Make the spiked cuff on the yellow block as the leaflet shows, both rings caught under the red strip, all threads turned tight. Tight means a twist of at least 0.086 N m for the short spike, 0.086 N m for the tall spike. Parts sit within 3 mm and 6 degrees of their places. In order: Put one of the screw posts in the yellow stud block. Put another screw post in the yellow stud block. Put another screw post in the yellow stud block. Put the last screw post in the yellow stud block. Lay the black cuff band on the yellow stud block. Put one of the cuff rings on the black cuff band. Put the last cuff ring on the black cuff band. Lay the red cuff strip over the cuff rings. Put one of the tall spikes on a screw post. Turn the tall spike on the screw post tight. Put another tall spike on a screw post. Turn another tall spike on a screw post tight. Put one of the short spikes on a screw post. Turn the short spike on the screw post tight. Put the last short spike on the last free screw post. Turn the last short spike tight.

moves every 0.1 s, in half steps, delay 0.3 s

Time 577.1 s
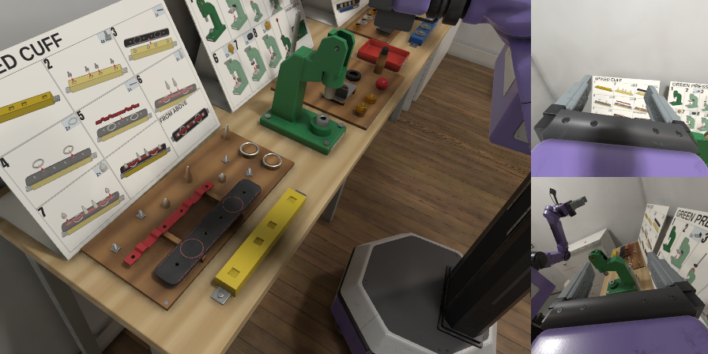C545 R539573489457507410413522543094e640537537 L512531359407507537538518591094e600592299

hold
L500500502502500500500
L503500512508504497500
L506498528518512494500
L514496547531520489500
L520494565547530482500e502492496
L529492582562538473500e502488496
L540486593575546461500e500486496
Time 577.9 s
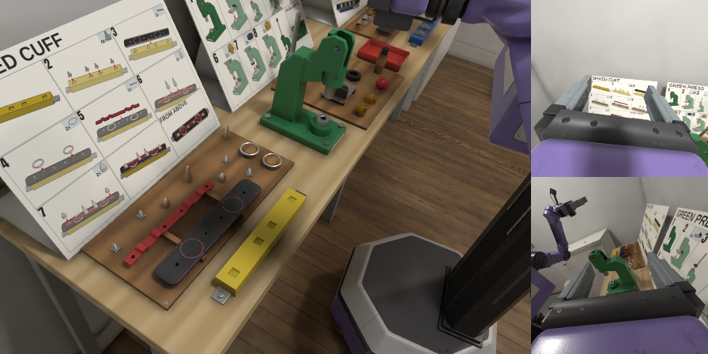C545 R539573489457507410413522543094e639537537 L513531361409507540540513590094e599592299

L551480600586552450500e498486496
L559470599599558437500e494486499
L562458593610562422500e494486497
L563446581618568407500e494482497
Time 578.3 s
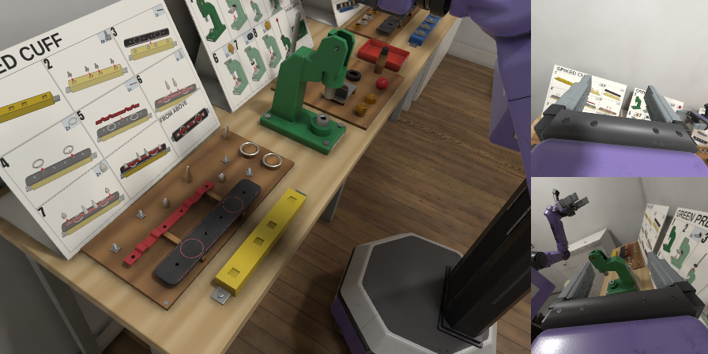C545 R539573489457507410413522543094e639537537 L517530374420502560557476578094e599590299

L556436561625572393500e497480494
L542430541630574378500
L517428517633576366500
L487436493636578356500
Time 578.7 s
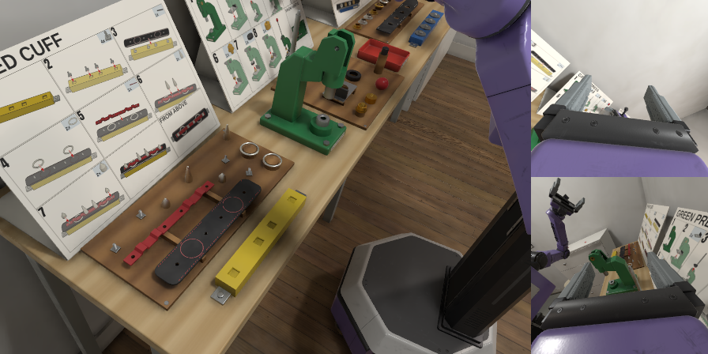C545 R539573489457507410413522543094e640537537 L527523391444486581551417521094e598587298

L454454474639576347500
L420484459643572343500
L395520449647566341500e488480499
L379564444651556340500e488478501
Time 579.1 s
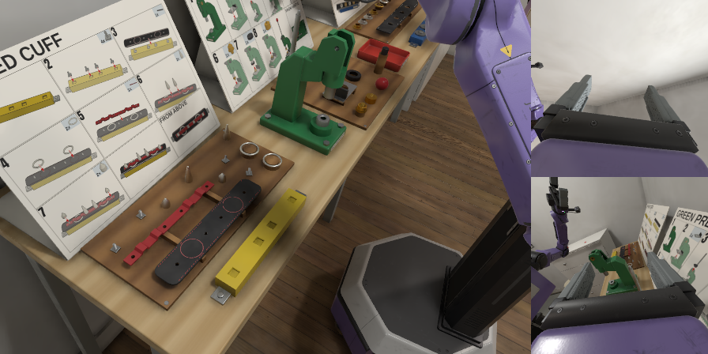C545 R539573489457507410413522543094e639537537 L532511396458455579470424442094e597583297

L373610447651544340500e488478501
L381654452649528344500e486480501
L402692460643510349500e486480501
L431718466634492354500
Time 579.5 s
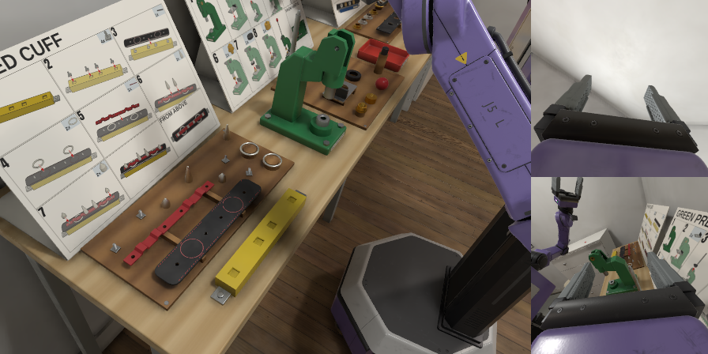C545 R539573489457507410413522543094e640537537 L516512388435446553424542450094e595579297

L468730473622476361500
L504730478609462368500
L537718485594452377500
L561698489579446389500
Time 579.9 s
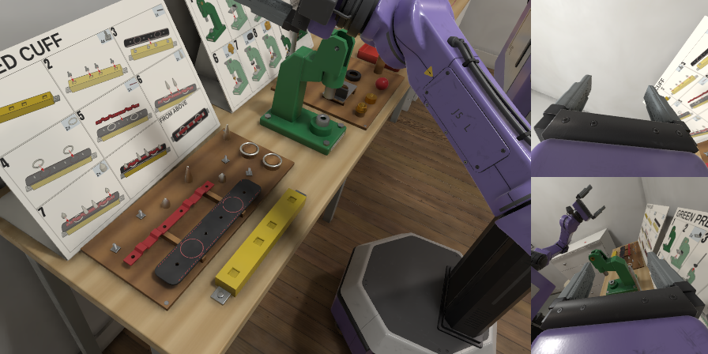C545 R539573489457507410413522543094e640537537 L497542380405487529496596528094e593576298

L579672489562444400500e486482503
L587642490547446414500
L587614490534450425500
L580586493523456438500
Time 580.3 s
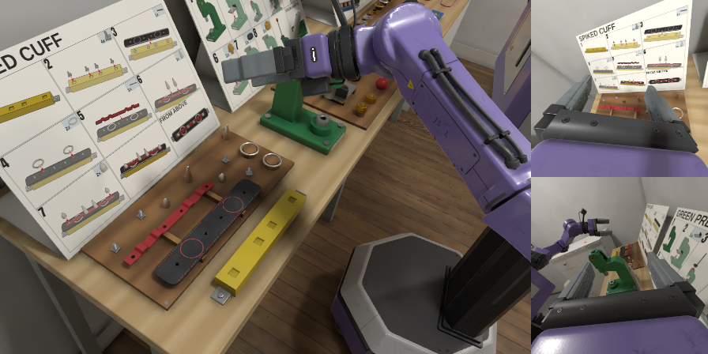C545 R539573489457507410413522543094e639537537 L501581377413546515537544581094e591575298

L566562494514466453500
L548542496509476467500
L528524498504486482500
hold
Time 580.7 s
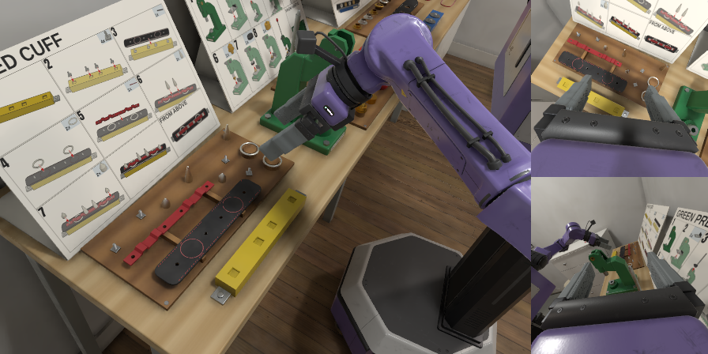C545 R539573489457507410413522543094e640537537 L516603375440580508520506598094e589573299

hold
hold
L496474502
L489452511500502500460
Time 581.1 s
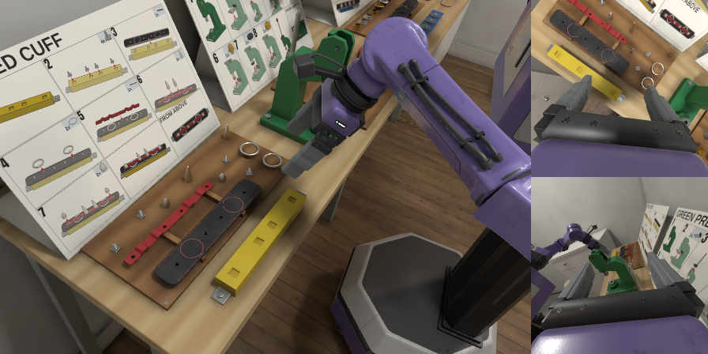C545 R539573489457507410413522543094e640537537 L522609375452587505510500600094e588572299

L461450534500506498460
L433466560500512498460
L409484580500516498474
L399496587500518500500
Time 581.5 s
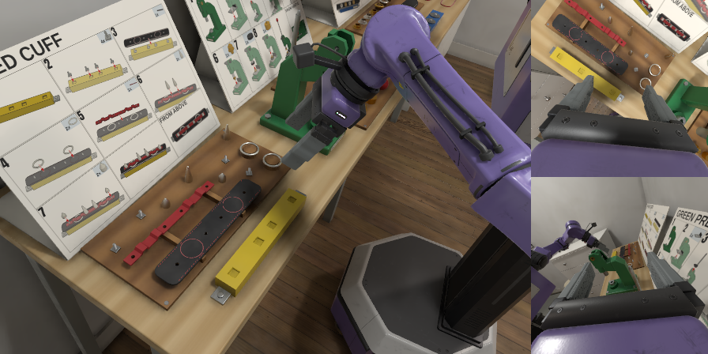C545 R539573489457507410413522543094e640537537 L521604376452588505510500599072e587571299

L401514587500520500500
L411532580500518502500e430468572
L433560560502514502500
L457586538
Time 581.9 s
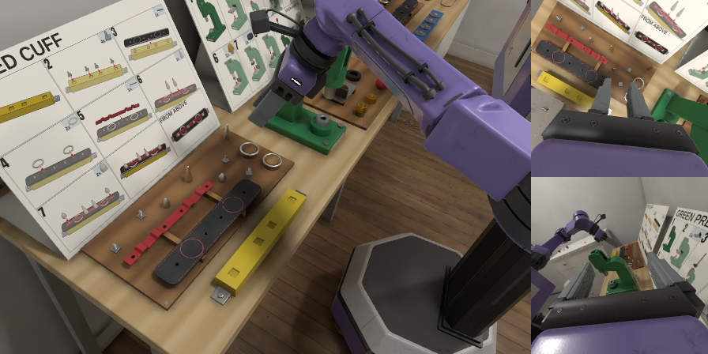C545 R538573489457507410413522543094e640537537 L506601389454588509519500598030e573558309

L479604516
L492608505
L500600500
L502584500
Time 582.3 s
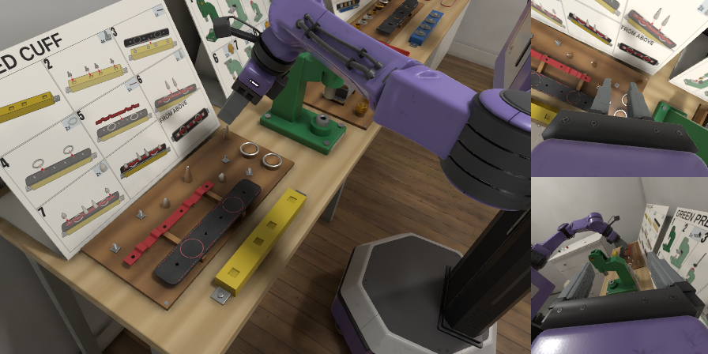C545 R538573489457507410413522543094e639537537 L494612399455588512526500596030e562554320

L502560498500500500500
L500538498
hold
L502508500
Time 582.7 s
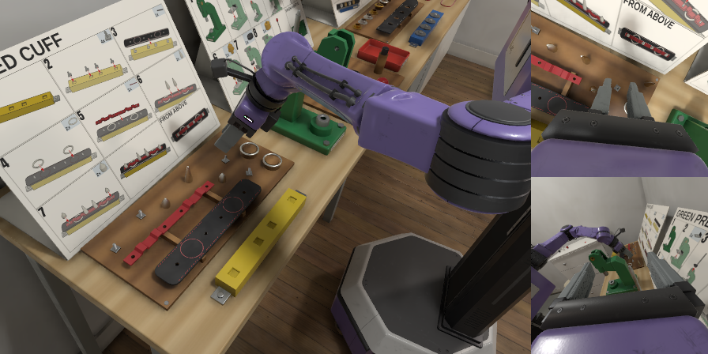C545 R539573489457507410413522543094e639537537 L494629399455588513527500596030e560559322

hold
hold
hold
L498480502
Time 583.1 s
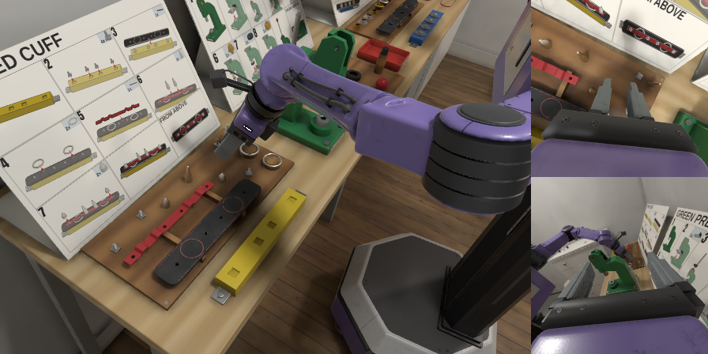C545 R539573489457507410413522543094e639537537 L494632399455588512526500596030e559560323

L498464504500498500500
L495460510500490498500
L493472517497478494500
L488486525497468490500
L484494529497462488500
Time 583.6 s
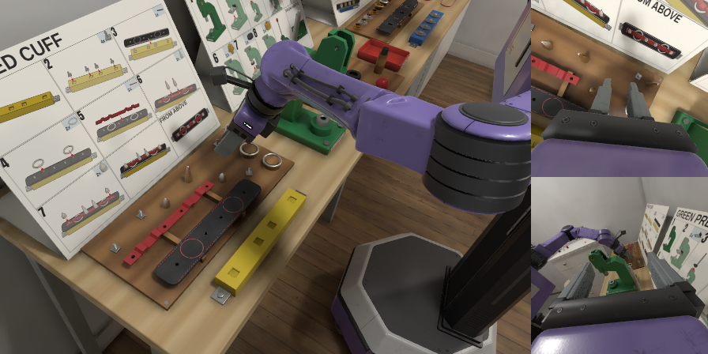C545 R538573489457507410413522543094e639537537 L494630400455588512526500596030e559559322

L483500534499458488500
L485502533501458488500
L489506531501458488500
L490510527501460488500
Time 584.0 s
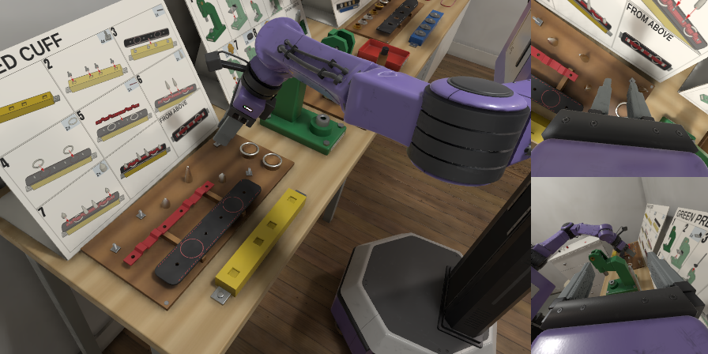C545 R539573489457507410413522543094e639537537 L492626403458590504510500599030e555556330

L492522521501472492500
L493530515
L497530508
L498522504
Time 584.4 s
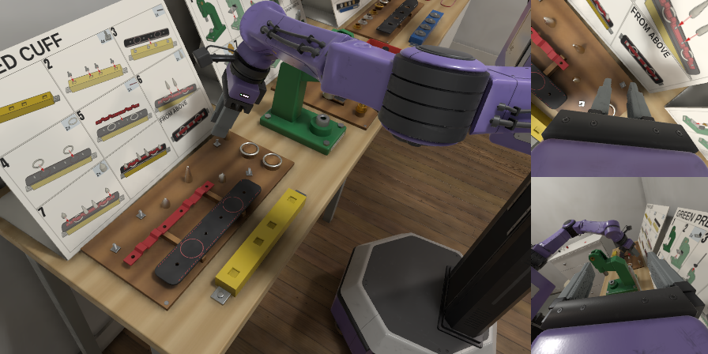C545 R539573489457507410413522543094e639537537 L490627408464593495487500599030e550555341

L500512502
hold
hold
hold
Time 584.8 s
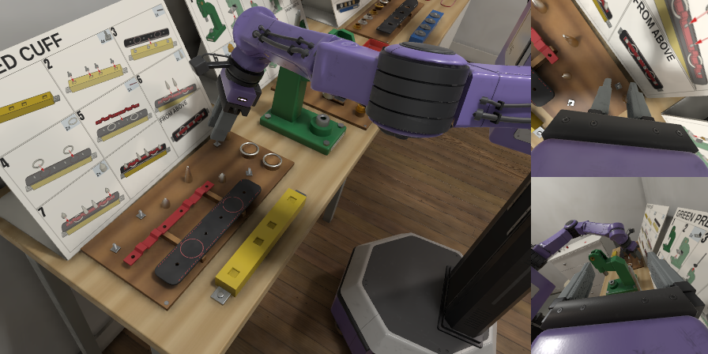C545 R539573489457507410413522543094e639537537 L489632411467594493478500598030e548557345

hold
L494514497500500500492
L490526497
L490530497
L494522499
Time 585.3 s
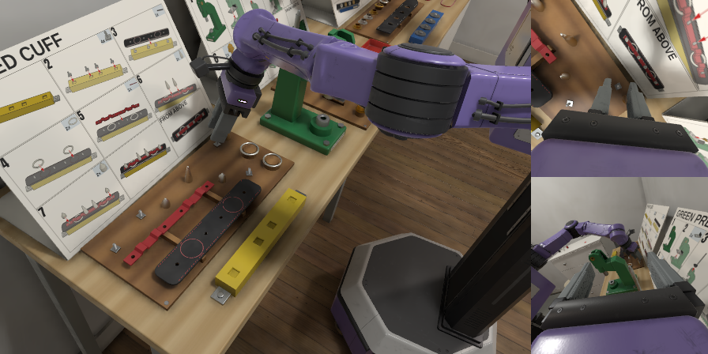C545 R539573489457507410413522543094e639537537 L489633411467594493478500598030e548557346

L498512498
hold
L500500500
hold
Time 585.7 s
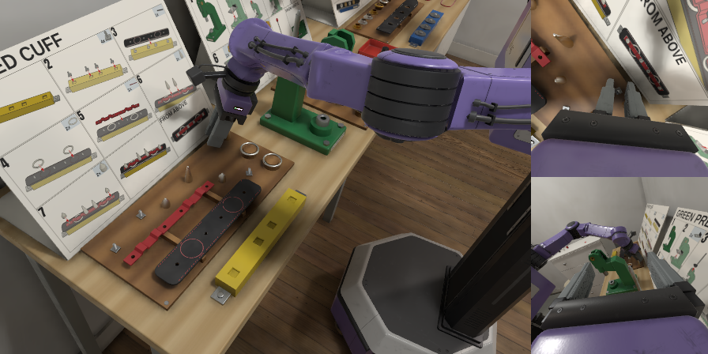C545 R538573489457507410413522543094e639537537 L487637410467594493478500598022e548559347

hold
L500500500500500500478
hold
hold
hold
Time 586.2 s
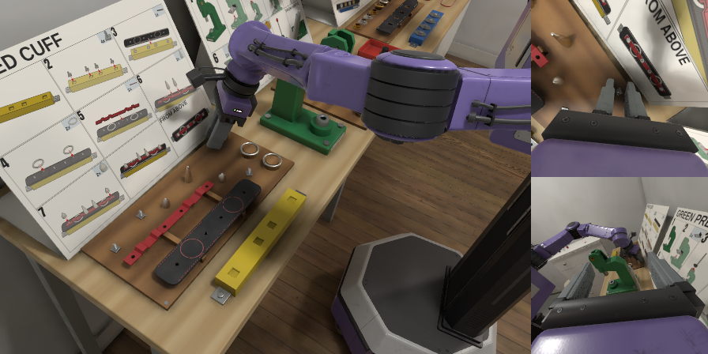C545 R539573489457507410413522543094e639537537 L487638410467594493478500598022e548560347

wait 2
L502476498
L505454494
L522436478500498500500
L544440456498494500500
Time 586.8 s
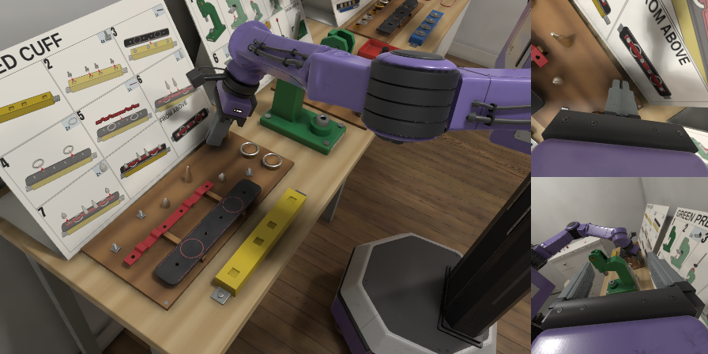C545 R539573489457507410413522543094e639537537 L487638410467594493478500598004e548560347

L566458432500490500500
L579480417500488498500
L587496410500486498500
L588500408498486498500
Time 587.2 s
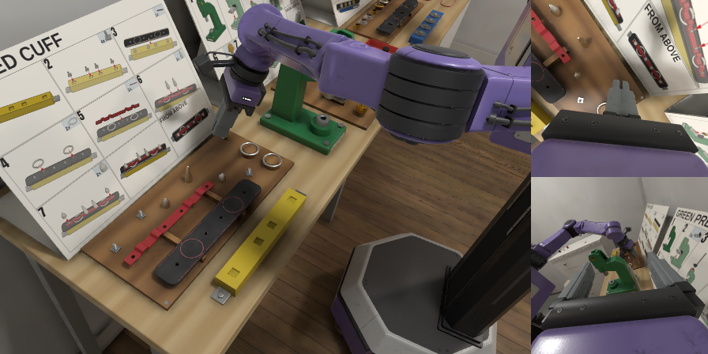C545 R539573489457507410413522543094e639537537 L492627406466594492477500597004e550555341

L588502408498486498500
L589502410500486498500
L585504414500488498500
L579508421500488498500
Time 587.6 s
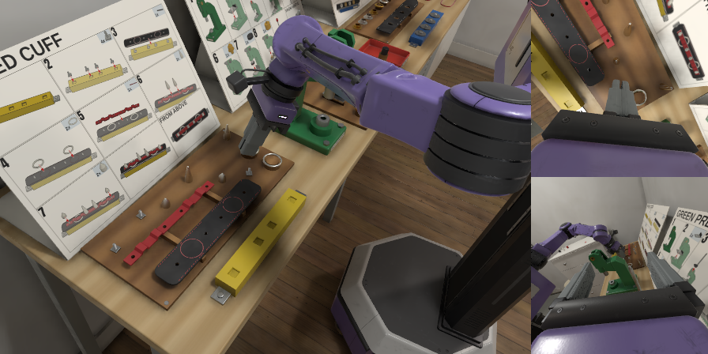C545 R539573489457507410412522543094e639537537 L507626390467594490469499595004e559555324

L559522439498490498500
L539534460
L518534480
L507526493
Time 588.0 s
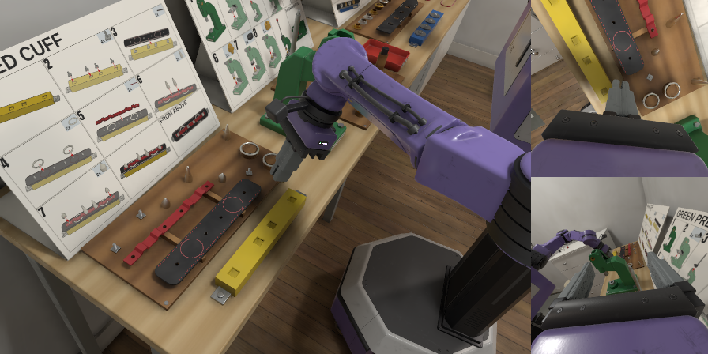C545 R539573489457507410412522543094e639537537 L521627375468594488463499593004e573561308

L502514498
hold
hold
hold
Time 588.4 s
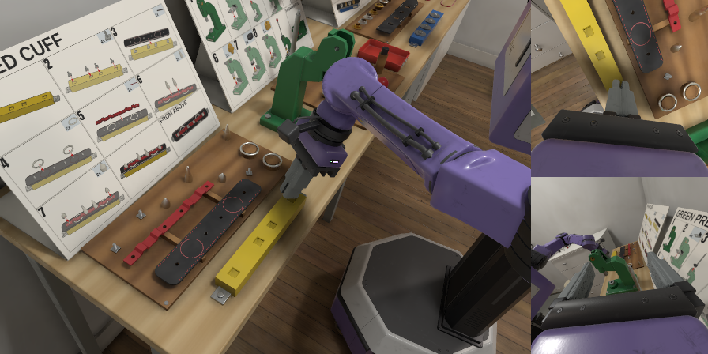C545 R538573489457507410413522543094e639537537 L525632372469594487461500592004e577565305

L500504500
L500508500
L500512500
L500510500
L500508500
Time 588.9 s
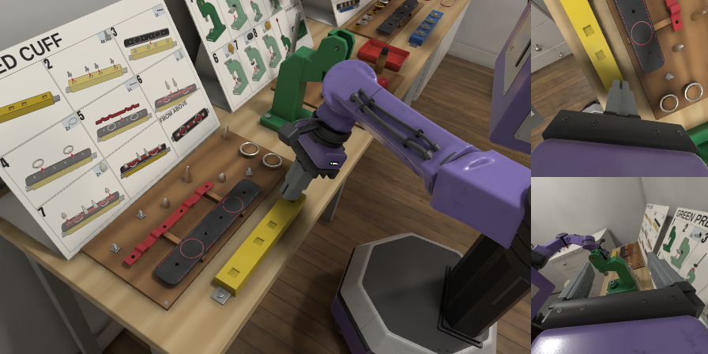C545 R539573489457507410413522543094e639537537 L525633372469594487461500592004e577566305

hold
hold
L500500500500500500517
hold
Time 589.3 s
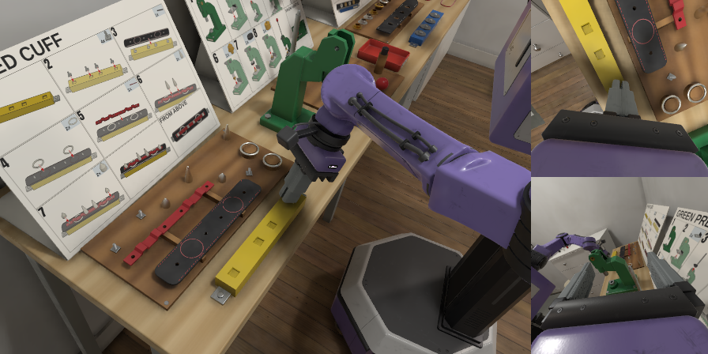C545 R539573489457507410413522543094e639537537 L525634372469594487461500592004e577565305

hold
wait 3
L498480502
L494460505500502500510
L483456517500520502500
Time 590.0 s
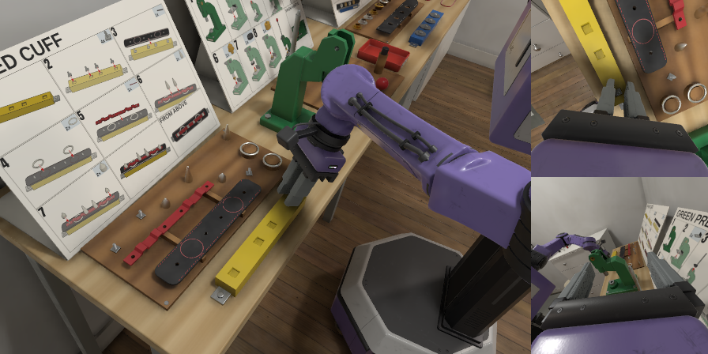C545 R539573489457507410413522543094e639537537 L525634372469594487461500592021e577565305

L472468529499542506500
L461484541497558510500
L454494548499566510500
L452498552499570510500
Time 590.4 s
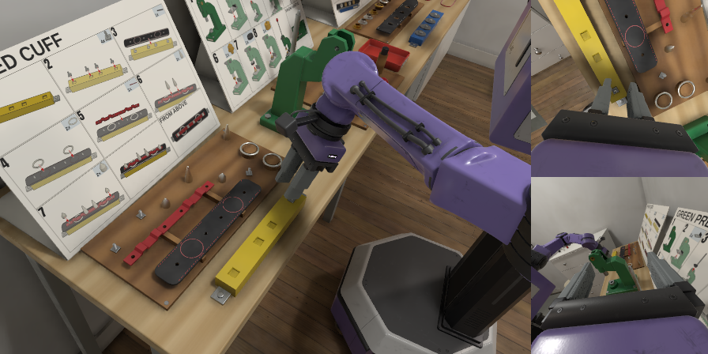C545 R539573489457507410413522543094e639537537 L523629374468594489467500594031e577565305

L450498552501572512500
L455500554503572512500
L456502552505568512500
L465512541505556510500e489504509
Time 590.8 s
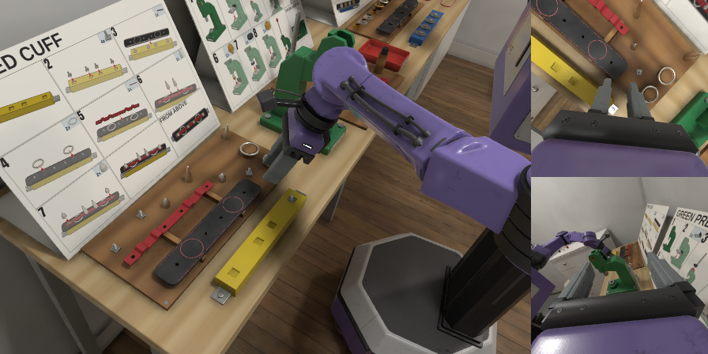C545 R539573489457507410413522543094e639537537 L515627382460592502506501600031e575563307

L473522530505540508500e489508509
L485528517502522504500
L495524508
hold
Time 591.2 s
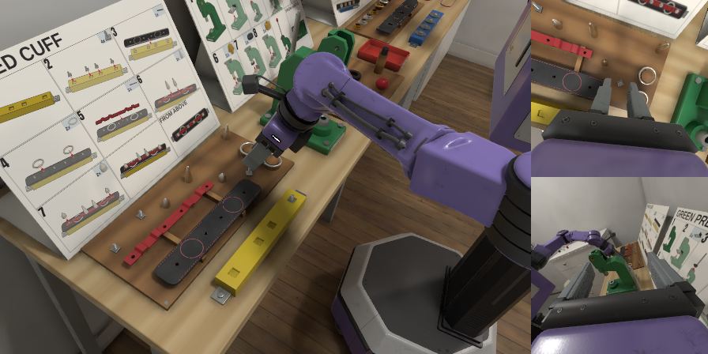C545 R539573489457507410413522543094e639537537 L508628390458589518540500592031e572562309

hold
L500500500
hold
hold
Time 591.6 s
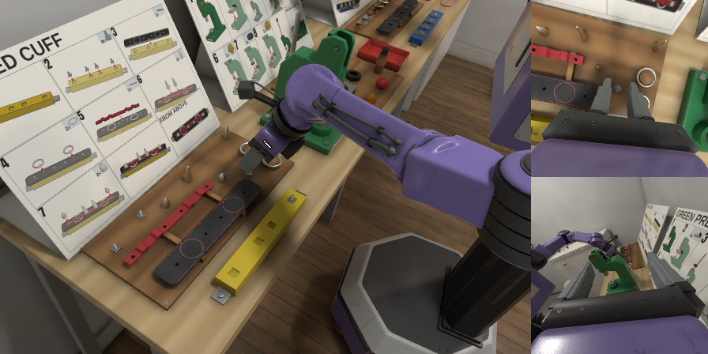C545 R539573489457507410413522543094e639537537 L506632392459588523549500587031e571563310

L494514503500500500486
L490526505502500500500
L492530505
L496524502
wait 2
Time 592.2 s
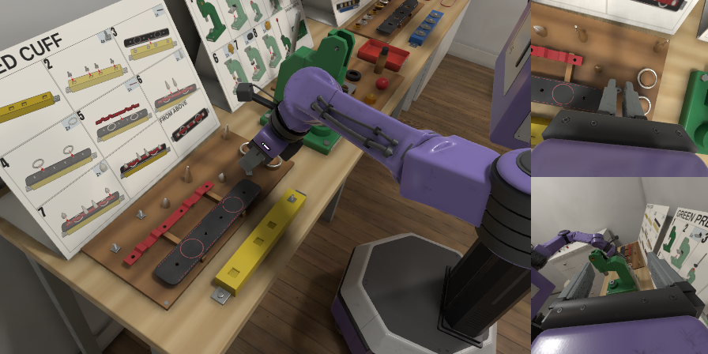C545 R539573489457507410413522543094e639537537 L506634392459588523549500587017e570563311

L500500500
hold
hold
L500500500500500500484
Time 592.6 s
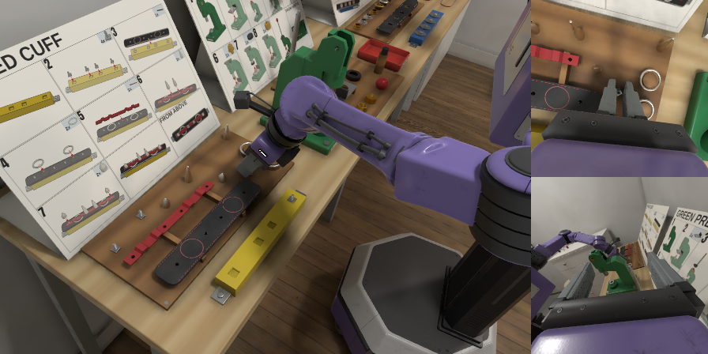C545 R539573489457507410413522543094e639537537 L505637392459588523549499587017e569563311

hold
hold
hold
hold
hold
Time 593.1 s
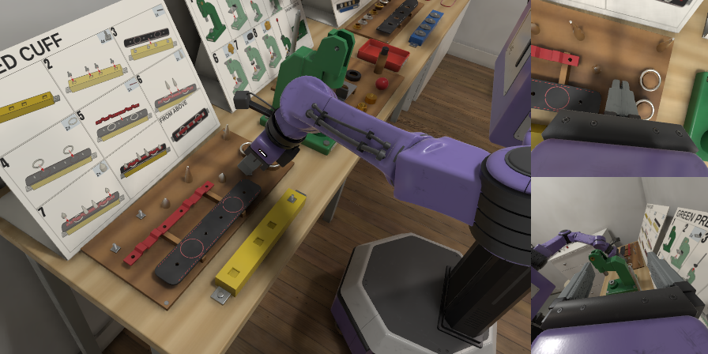C545 R539573489457507410413522543094e639537537 L505637392459588523549499587003e569563311

L502476498
L503452492500498500500
L506440475500484500500
L512448457500468500500
L518468434500450500500
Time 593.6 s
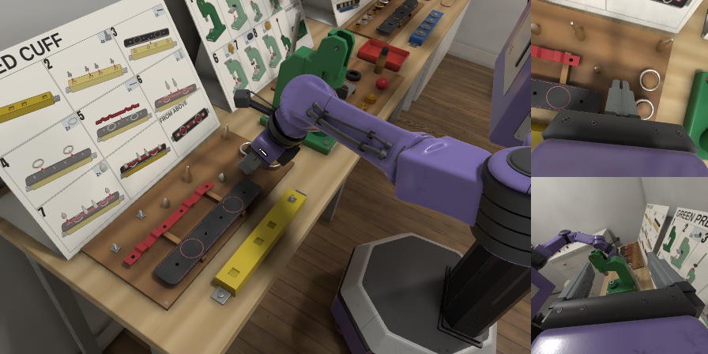C545 R538573489457507410413522543094e639537537 L505635392459588523549499587003e569563311

L523484416498438500500
L526496403498430498500
L527500399498428498500
L529502399500426498500
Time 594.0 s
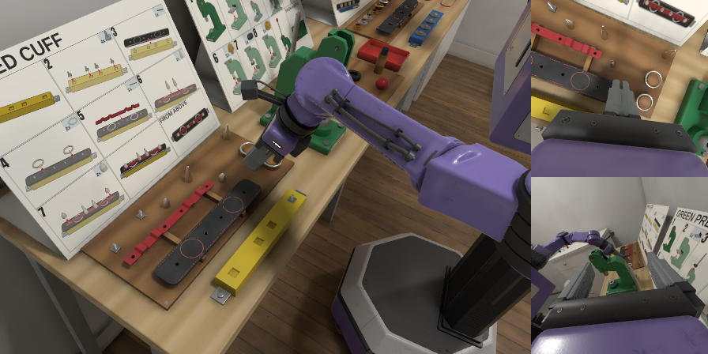C545 R539573489457507410413522543094e639537537 L507627384455588515530499595003e575564306

L530504403500428500500
L525514420500440500500
L519526438498456500500
L511530465498474498500
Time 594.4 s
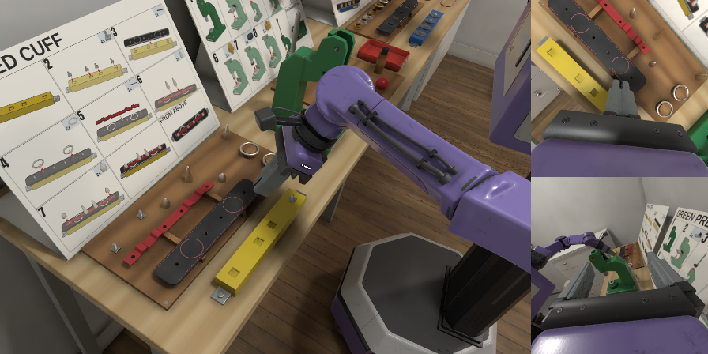C545 R539573489457507410413522543094e639537537 L512627367454588495487499599003e584569301

L505524484
L502514496
hold
hold
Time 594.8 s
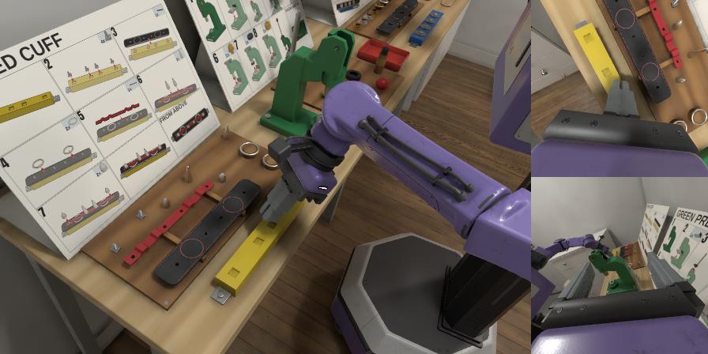C545 R539573489457507410413522543094e639537537 L515630357456588483463499593003e589572299

hold
L500504500
L500508500500500502500
L500512500
L500512500
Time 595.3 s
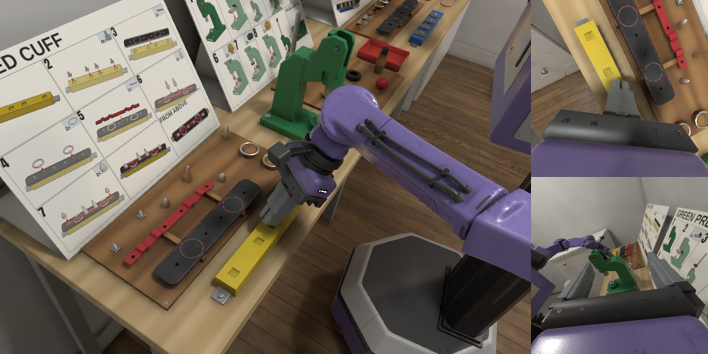C545 R539573489457507410413522543094e639537537 L515632357457589483463500593003e589572299

hold
hold
hold
hold
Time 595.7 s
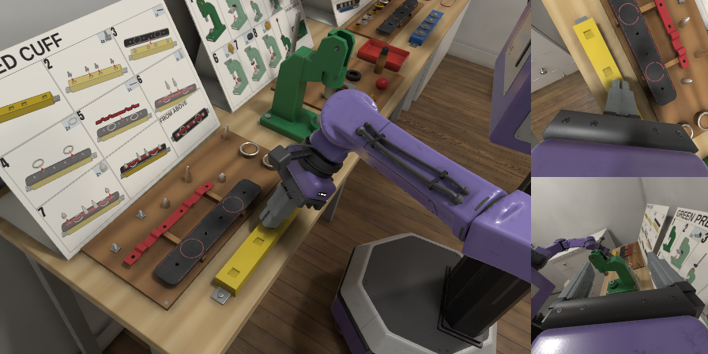C545 R539573489457507410413522543094e639537537 L515633357456588483463499593003e589572299

L500500500500500500517
hold
hold
hold
hold
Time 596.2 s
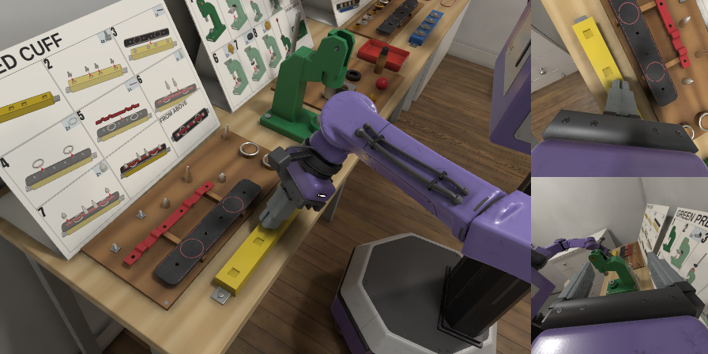C545 R539573489457507410413522543094e639537537 L515634357456588483463499593003e589572299

hold
L498478500
L490456501500502500510
L460448503500506500500
L428458506498510500500
L396474509498516502500
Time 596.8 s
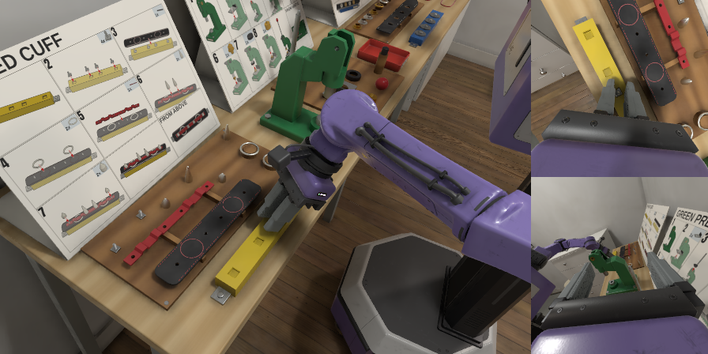C545 R539573489457507410413522543094e639537537 L515632357456588483463499593020e589572299

L380488510498518502500
L374496511500518504500
L374498511500518504500
L376498511500520504500
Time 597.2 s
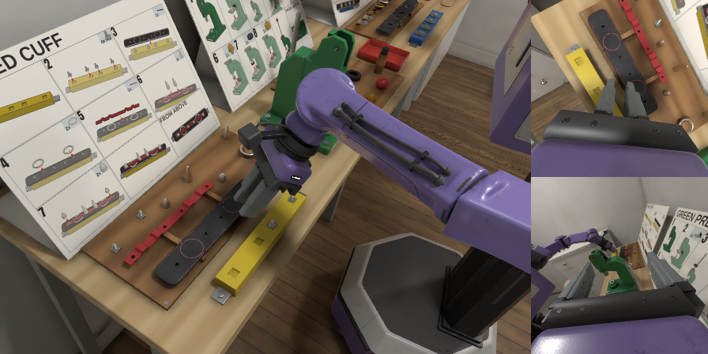C545 R539573489457507410413522543094e639537537 L502625358455588485469500595027e583569302

L376500511498520504500
L380502510500520504500e441486561
L390510510500518504500
L420522507500512504500
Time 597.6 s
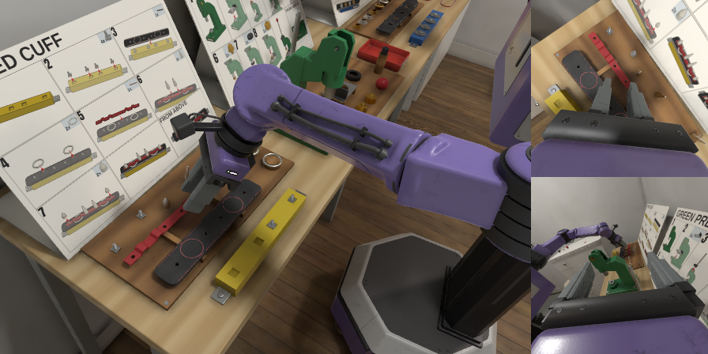C545 R539573489457507410413522543094e639537537 L480625359452587490480500598030e570561310

L450534504500508504500
L478536500
L492528499
hold
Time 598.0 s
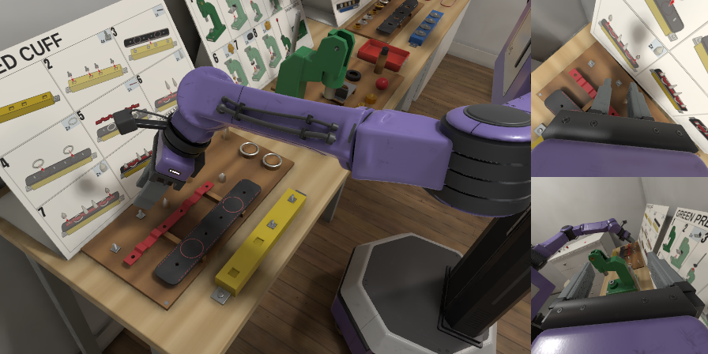C545 R538573489457507410413522543094e640537537 L462628361450587494489500599030e560559321

hold
hold
hold
L494514499500500500492
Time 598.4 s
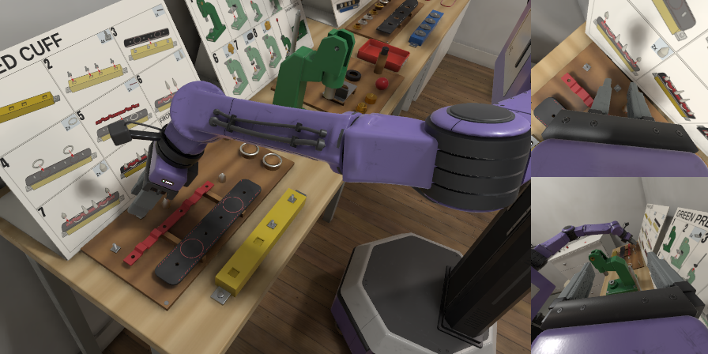C545 R539573489457507410413522543094e640537537 L460632361449586495491500600030e558561324

L490526497
L490530497
L494524499
hold
hold
